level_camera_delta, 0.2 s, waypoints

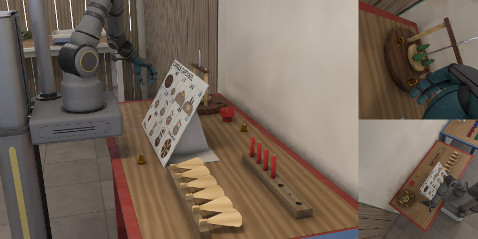R -143 432 1694, 19 95 -23, 79 -1 61, 33, tips 13 17 104, 20 62 106, 5 62 105. Base. Camera 594, -1 34 94, 100 2 0

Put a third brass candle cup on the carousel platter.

R500500500500500500499t500500500 B489457501
